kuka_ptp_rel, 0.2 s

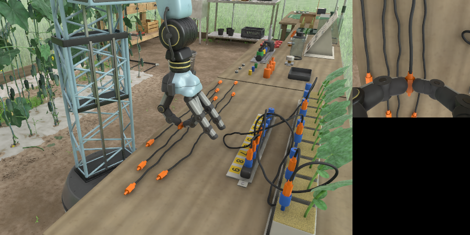R joints 15 58 7 112 -29 7 -4, 637 -86 78, 6 2 -100, 93 35 6, 6, tips 0 -18 158, 30 115 165, 0 12 161, -30 113 167. Torso joints 754. Base. Camera 1195 -618 495, -66 60 -45, 67 74 1

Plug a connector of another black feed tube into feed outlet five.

PTP_REL {A1 2.41, A2 -4.28, A3 2.59, A4 3.21, A5 3.44, A6 -2.47, A7 2.61}
GRIP(0.0)
SET_thumb({thumb_x 0.0, thumb_y 1.0, thumb_z -0.5})
SET_index({index_x 0.0, index_y -2.2, index_z 1.1})
SET_middle({middle_x 0.0, middle_y -2.0, middle_z -1.5})
SET_ring({ring_x 0.0, ring_y -0.5, ring_z 1.3})
